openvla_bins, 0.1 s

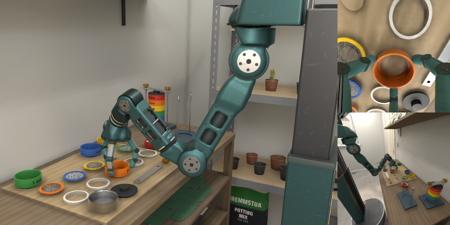R -174 177 1187, -1 97 25, 75 17 -64, 81, tips 0 -48 152, 42 24 153, -43 25 153. Base. Camera 509, 2 -97 -25

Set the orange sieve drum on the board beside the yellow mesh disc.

128 128 128 128 128 128 160 128 128 128 128 128 128 128 128 128 128 128 128
